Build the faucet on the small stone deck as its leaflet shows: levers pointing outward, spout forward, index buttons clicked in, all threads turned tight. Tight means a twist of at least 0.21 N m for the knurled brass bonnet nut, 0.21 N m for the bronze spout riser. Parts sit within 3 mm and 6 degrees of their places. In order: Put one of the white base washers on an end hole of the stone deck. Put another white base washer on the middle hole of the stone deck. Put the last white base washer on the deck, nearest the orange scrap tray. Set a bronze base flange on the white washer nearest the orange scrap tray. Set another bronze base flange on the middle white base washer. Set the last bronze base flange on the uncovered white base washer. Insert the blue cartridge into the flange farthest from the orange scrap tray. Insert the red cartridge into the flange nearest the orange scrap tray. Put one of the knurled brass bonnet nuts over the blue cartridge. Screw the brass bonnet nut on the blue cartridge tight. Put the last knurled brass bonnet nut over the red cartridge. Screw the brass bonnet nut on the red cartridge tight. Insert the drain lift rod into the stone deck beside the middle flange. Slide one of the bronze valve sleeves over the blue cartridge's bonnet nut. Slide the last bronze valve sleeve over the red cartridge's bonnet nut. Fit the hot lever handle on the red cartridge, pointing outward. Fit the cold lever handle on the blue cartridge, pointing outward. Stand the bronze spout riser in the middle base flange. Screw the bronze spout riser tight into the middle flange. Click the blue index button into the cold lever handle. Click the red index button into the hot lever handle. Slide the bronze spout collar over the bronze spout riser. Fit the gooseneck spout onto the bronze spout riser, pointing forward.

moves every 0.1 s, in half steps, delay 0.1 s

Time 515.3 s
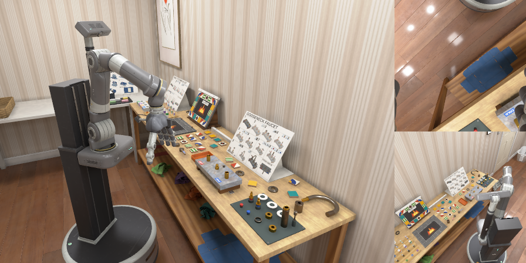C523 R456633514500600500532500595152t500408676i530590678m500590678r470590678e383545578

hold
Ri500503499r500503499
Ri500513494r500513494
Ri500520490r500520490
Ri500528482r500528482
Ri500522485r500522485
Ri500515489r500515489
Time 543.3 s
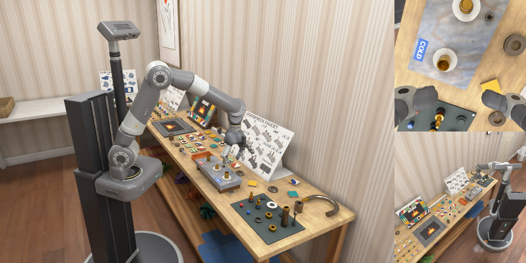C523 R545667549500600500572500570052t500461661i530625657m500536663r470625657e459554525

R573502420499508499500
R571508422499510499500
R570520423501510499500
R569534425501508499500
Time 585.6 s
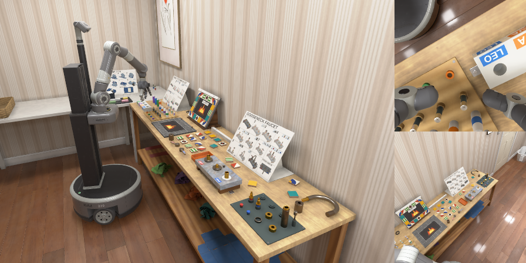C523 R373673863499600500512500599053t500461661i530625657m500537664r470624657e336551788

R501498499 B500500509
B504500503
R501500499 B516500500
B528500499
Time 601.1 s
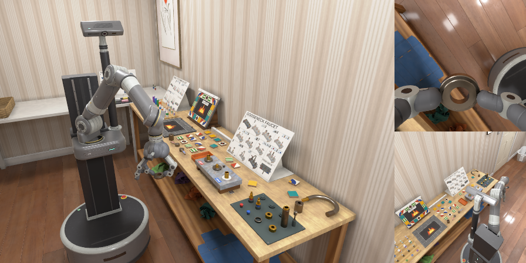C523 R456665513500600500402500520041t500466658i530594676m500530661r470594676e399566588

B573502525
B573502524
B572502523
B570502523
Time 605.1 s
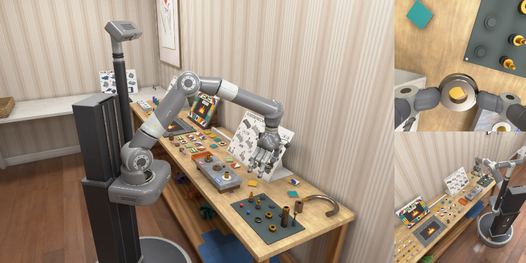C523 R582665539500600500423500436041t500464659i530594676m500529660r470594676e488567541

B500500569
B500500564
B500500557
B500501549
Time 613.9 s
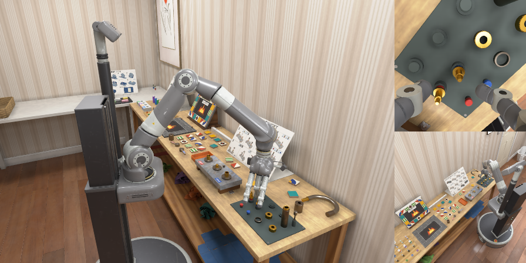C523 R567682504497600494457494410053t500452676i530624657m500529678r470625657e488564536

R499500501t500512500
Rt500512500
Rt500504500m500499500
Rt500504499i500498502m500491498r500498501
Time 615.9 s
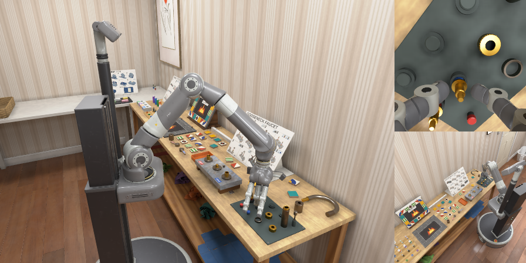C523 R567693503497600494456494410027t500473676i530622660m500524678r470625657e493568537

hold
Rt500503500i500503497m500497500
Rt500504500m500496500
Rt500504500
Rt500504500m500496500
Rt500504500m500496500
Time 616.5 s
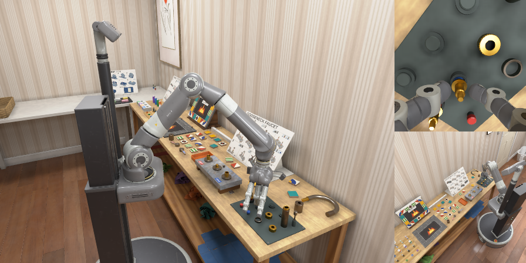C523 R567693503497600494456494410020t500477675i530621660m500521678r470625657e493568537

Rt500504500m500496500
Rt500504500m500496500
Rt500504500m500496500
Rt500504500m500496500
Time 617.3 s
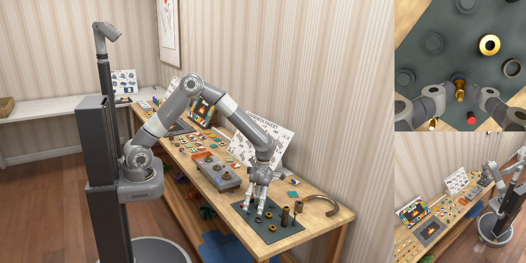C523 R567693503497600494456494410007t500483675i530621660m500513677r470623658e493568537

R500494500i500492506r500492506
R500484500t500533481i500492506m500453467r500492506
R499466501t500532482i500492506r500492506
R495452506i500492505m500452467r500492505
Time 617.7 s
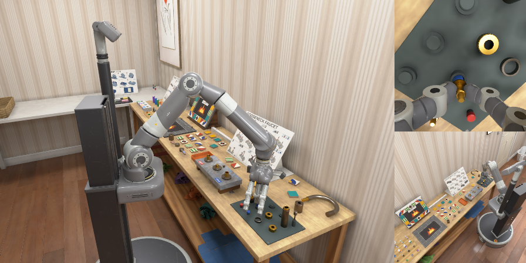C523 R567691503497600494456494411005t500484674i530613667m500513677r470613666e493567537

R484436523i500492505r500492505
R471428544i500495503r500492505
R460428556499498501500i500494503r500492505
R455436564r500492504
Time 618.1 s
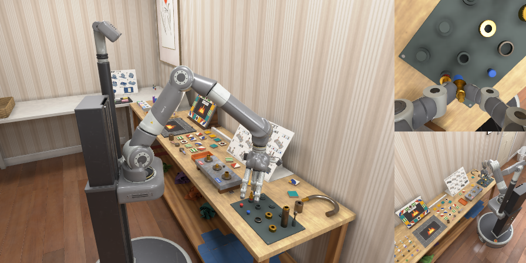C523 R563676510498600494456494410005t500484674i530605672m500513677r470604672e483560538

R450454570
R446470578501498501500i500495502r500496502
R443486581i500495502r500497501
R442496582
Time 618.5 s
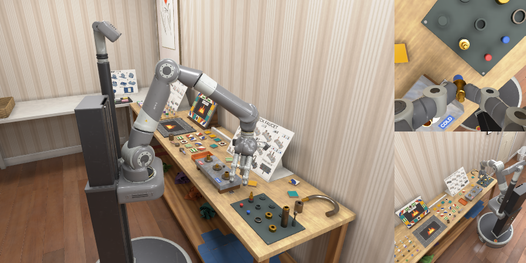C523 R551667526498600494457494410005t500484674i530599674m500513677r470597675e467552539

R442500582i500497501r500498501
R444500579499498501500
R454500566
R466500550501498501500
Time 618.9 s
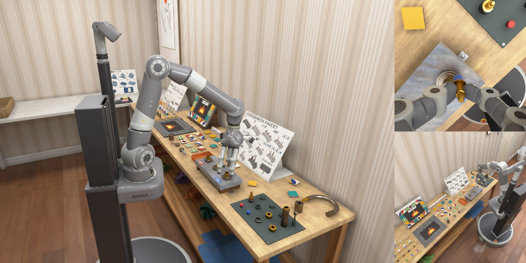C523 R539667544498600493458493410005t500484674i530595676m500513677r470595676e456548538

R481500526
hold
hold
hold
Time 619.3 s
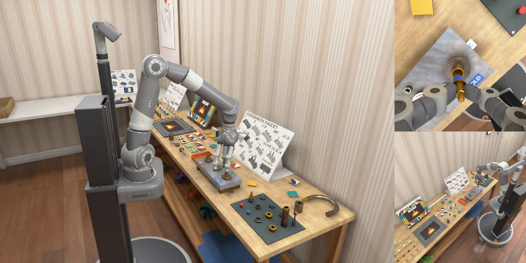C523 R535667549498600494458494409005t500484674i530595676m500513677r470595676e453547537

R500508500499500501500
R501516501497500503500
R501520501
R500520500
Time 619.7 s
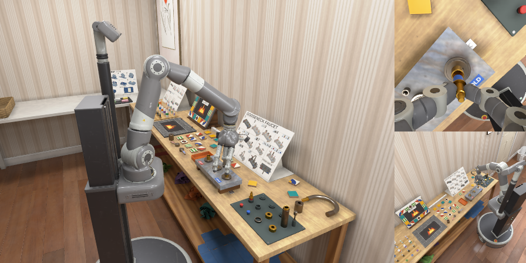C523 R535670549496600493459492409005t500484674i530595676m500513677r470595676e455548539

R500524500499500499500
R500530500
R500530500500500500500
R499530499
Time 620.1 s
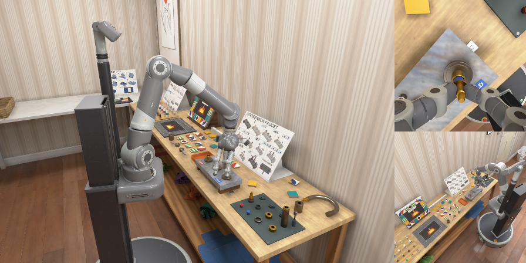C523 R535674549497600492458491409005t500485674i530595676m500513677r470595676e457549542

R499534499
R499530501
R500528500
R499526499
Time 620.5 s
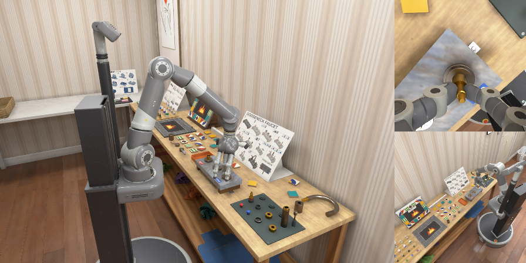C523 R535678549497600492458492409005t500485673i530595676m500514677r470595676e459551544

R499526499
R499524499
R499518499
R499510499
R499502499
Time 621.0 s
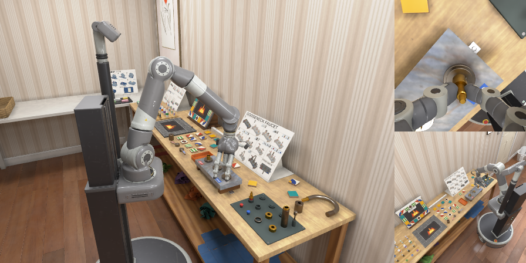C523 R535679549497600492458492409005t500486673i530595676m500514677r470595676e460551544

R499498499
R499498499
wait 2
Rt500517493m500473487
Rt500501500m500499500
Rt500499500m500501500
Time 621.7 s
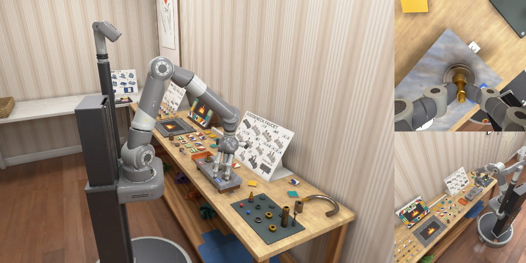C523 R535678549496600492458492409006t500485674i530595676m500514677r470595676e459551543

Rt500498500m500502500
Rt500497499m500503499
Rt500493500i500509496m500507500r500509496
Rt500490501i500519490m500508500r500517491
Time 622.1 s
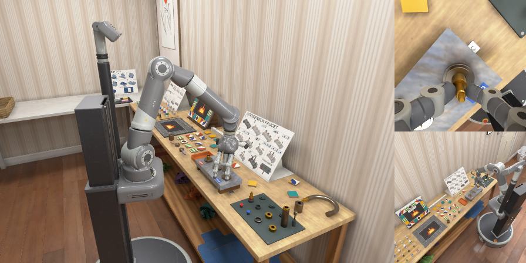C523 R535678549496600492458492409013t500481674i530595676m500517677r470595676e459550543

Rt500492502i500520489m500506501r500521487
Rt500496501i500517488r500518487
Rt500499501i500512491r500512491
Ri500509493r500509493
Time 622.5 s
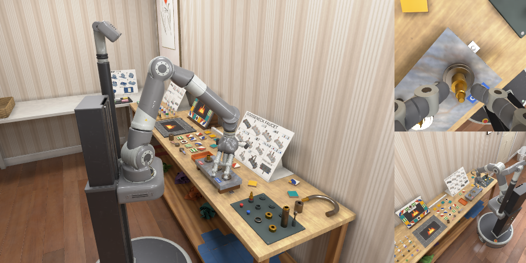C523 R535678549496600492458492409027t500474675i530617664m500524678r470617663e459550543

Ri500506495
Rr500503497
Ri500502498
R500484500r500501499
R500456500r500504496
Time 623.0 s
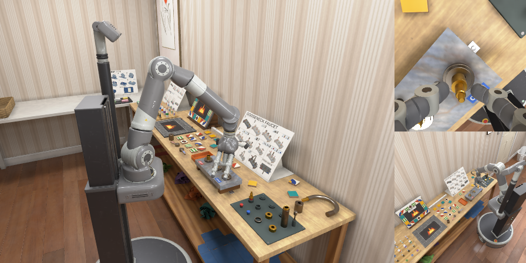C523 R535678549496600492458492409027t500474676i530623659m500524678r470622659e459550543

R509442487i500503497
R524448468500498500500r500504496
R543466447
R556486429501496501500
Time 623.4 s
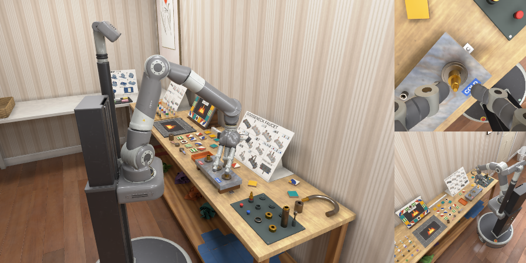C523 R538668545497600493459492409027t500474676i530623659m500524678r470622659e456548539

R563508422503494500500
R562526423
R557540428501496499500
R552554434
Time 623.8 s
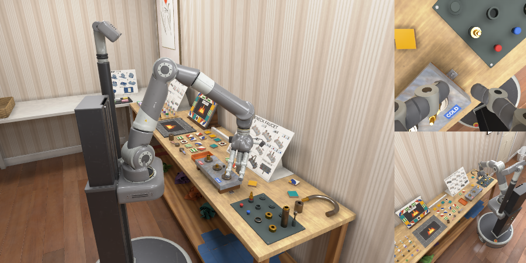C523 R551668529497600494462493408027t500474676i530622659m500524678r470622659e466552539

R544558443500498497500
R532552459500498497500
R519536476
hold
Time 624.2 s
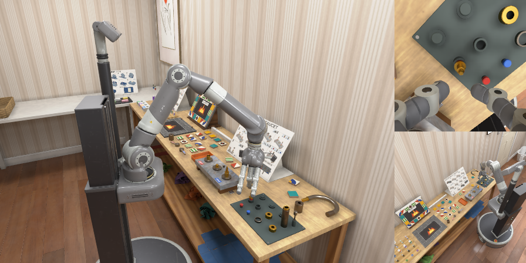C523 R561680517497600495464494407027t500474676i530622659m500524678r470622659e481559540

R500502500
hold
hold
R499512501
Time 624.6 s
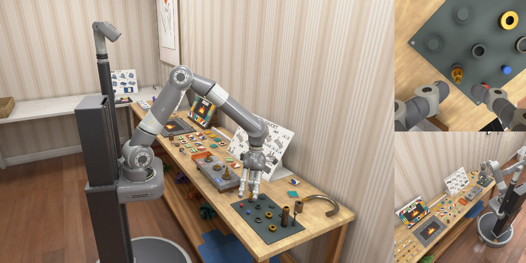C523 R561682516498600494464494407027t500474676i530622659m500524678r470622659e482560540

R499524501
R500538500
R500544500
R500540500
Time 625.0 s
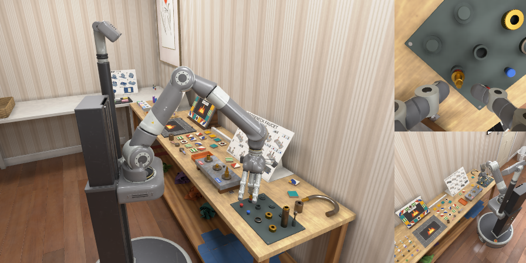C523 R561687516498600494464494407027t500474676i530622659m500524678r470622659e484562540

R500526500
R500512500
hold
R500500500
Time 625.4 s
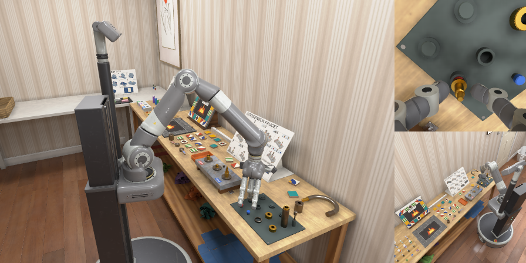C523 R561693516498600494464494407027t500474676i530622659m500524678r470622659e487564541

hold
Rt500504500i500502498m500496500r500503497
Rt500505500m500495500
Rt500505500m500495500
Rt500505500i500503497m500495500r500503497
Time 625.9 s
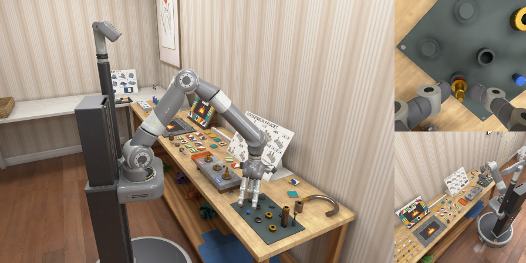C523 R561693516498600494464494407021t500477676i530621660m500521678r470622660e487564541

Rt500505500m500495500
Rt500505500m500495500
Rt500505500m500495500
Rt500501500m500498500
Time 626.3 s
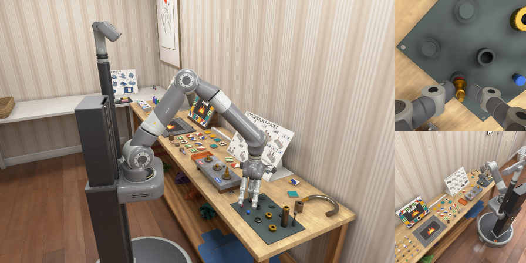C523 R561693516498600494464494407010t500482676i530621660m500516678r470621661e487564541

Rt500512495i500502498m500480491r500502498
Rt500525487i500499501m500462477r500499501
Rt500535479i500495504m500450464r500495504
R500492500i500493506m500452466r500493505
R500482500i500492506m500451466r500492506
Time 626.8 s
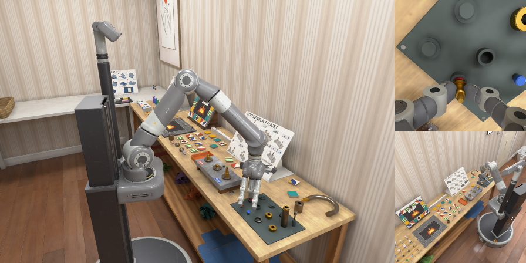C523 R561693516498600494464494407006t500484675i530619662m500513677r470618663e487564541

R499464501t500533481i500493505r500492506
R495448509i500495503m500451465r500492505
R482436532r500495503
R467430554499498501500
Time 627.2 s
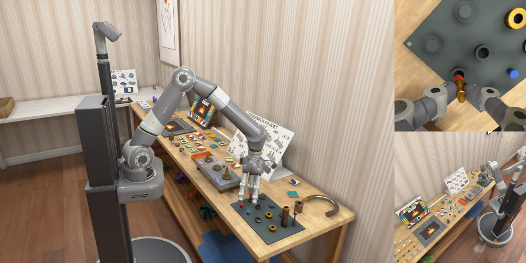C523 R561686517498600494464494407005t500485674i530607671m500513677r470609670e483561541

R459430566i500504498r500496502
R457434569
R457442574r500495503
R453450579r500495502
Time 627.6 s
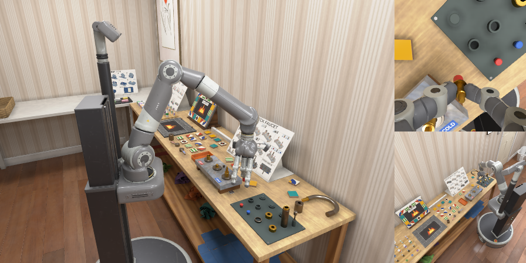C523 R553671530498600494465494407005t500485674i530606672m500513677r470604672e468553541

R449462583i500499500r500496502
R446474586501498501500
R446486589i500497501r500496501
R448494590i500495503r500497501
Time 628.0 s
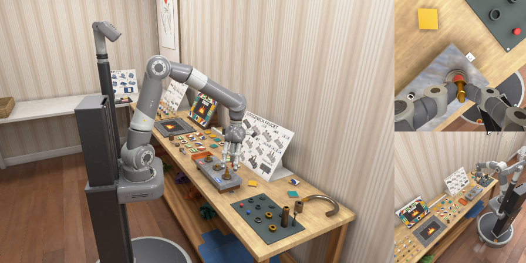C523 R542662548498600494465494407005t500485674i530606671m500513677r470599675e456548539

R446502589i500494503r500497501
R446506589i500494503
R446510589500498500500
R447514587i500496502
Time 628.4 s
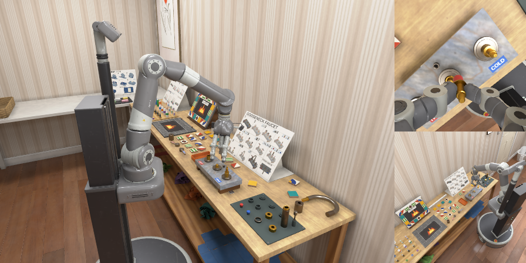C523 R530662568498600494465494406005t500485674i530600674m500513677r470595676e450547539

R446516586
R449518583501498501500
R457516571
R468514552
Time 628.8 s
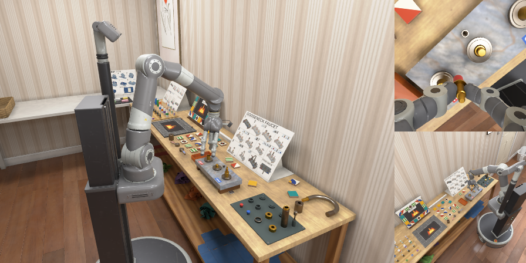C523 R518665587498600494467493406005t500485674i530597676m500513677r470595676e448548544

R483508528
hold
hold
hold
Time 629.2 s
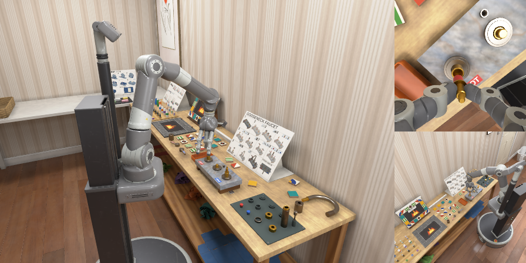C523 R513667595498600494467493406005t500485674i530596676m500513677r470595676e447549547

R501508501497500503500
R503516503494500503500
R503516503
R500510500e498504514
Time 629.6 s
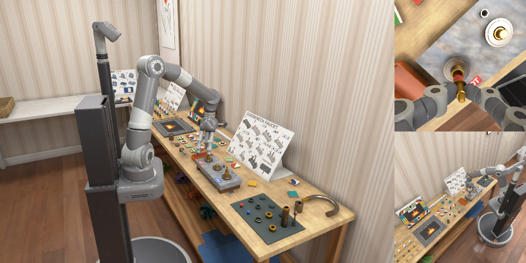C523 R514669595497600492467491406005t500485674i530596676m500513677r470595676e448550549

R499508499
R500512500
R500520500
R500528500
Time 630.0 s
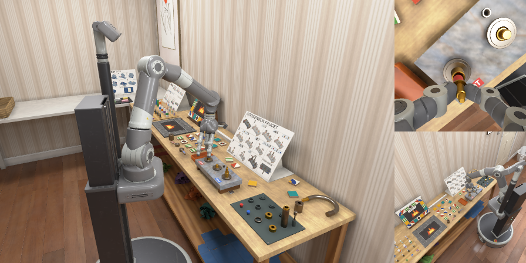C523 R514672595497600491467491406005t500485674i530596676m500513677r470595676e448550552

R500530500
R500532500
R499532499t500531482i500499500
R499530499
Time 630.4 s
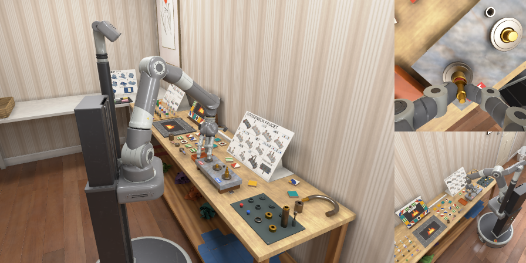C523 R514676595497600492467491406005t500485674i530596676m500514677r470595676e450552554

R499528499
R500526500
R500526500
hold
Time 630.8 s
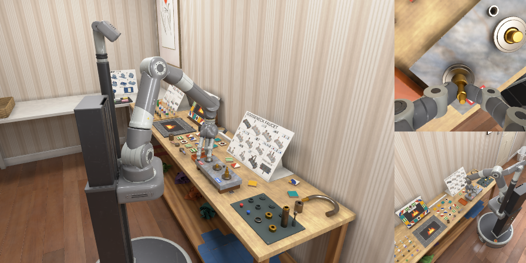C523 R514679595497600492467491406005t500486673i530595676m500514676r470595676e450552556

R499518499
R500510497
R500504497
R499498499
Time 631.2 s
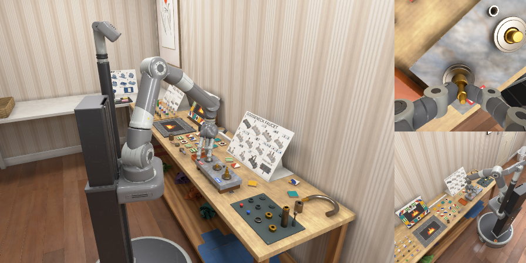C523 R514679595497600491467491406005t500486673i530595676m500514676r470595676e450552556

R499498499
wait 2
Rt500517493m500472487
Rt500501500m500499500
Rt500499500m500501500
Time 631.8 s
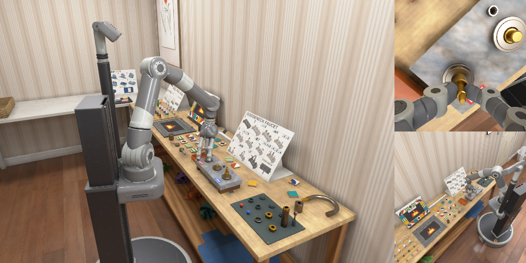C523 R514678595497600492467491406006t500485674i530595676m500514677r470595676e450552555

Rt500498499m500502499
Rt500497499m500503499
Rt500491500i500508496m500508500r500508496
Rt500484501i500517491m500513501r500519490
Ri500517490r500520488
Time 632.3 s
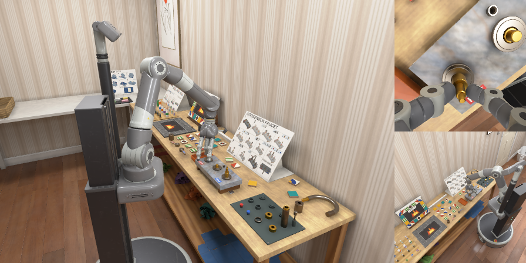C523 R514678595497600491467491406015t500481674i530596676m500519677r470596675e450552555

Rt500491501i500516489m500507501r500516489
Ri500514489r500511491
Ri500511491r500512490
hold
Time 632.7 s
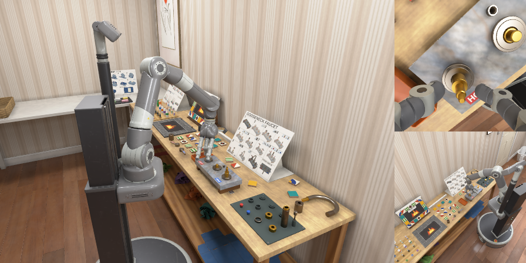C523 R514678595497600491467491406039t500468675i530617663m500530678r470614666e450552555

Ri500504497r500505496
Rr500502498
R500482500
R500452500
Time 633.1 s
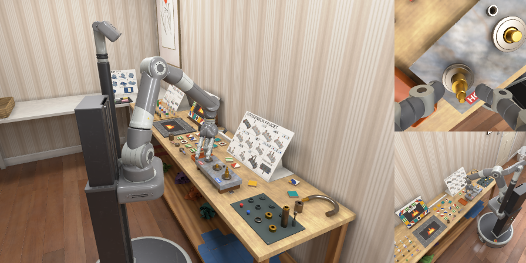C523 R514678595497600492467491406039t500468675i530625657m500530678r470624658e450552555

R508434485
R519434461
R531452436
R540476415
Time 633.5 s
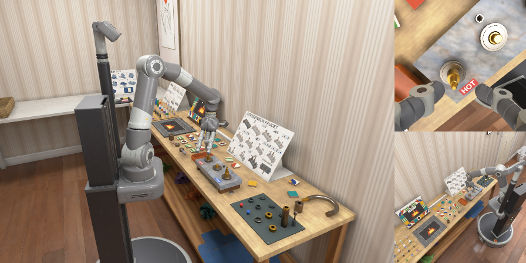C523 R516666591497600492467491406039t500468675i530625657m500530678r470624657e447549547

R546494404500498500500
R548500403
R546500402500500500500
R546500402501500499500
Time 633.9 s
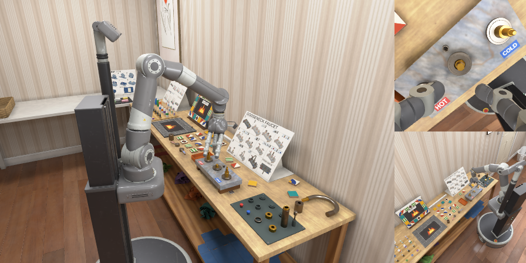C523 R525663571497600492468492406039t500467675i530625657m500530678r470624657e449547540

R548500403
R548500403500498500500
R548500403500498500500
R546500402
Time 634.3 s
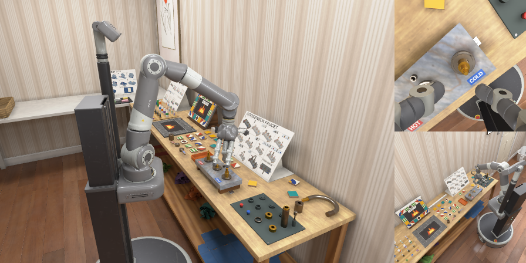C523 R536663549497600494469493405039t500467675i530625657m500530678r470624657e453547536

R546500402501500499500
R546500404
R548502403
R546506402500498497500
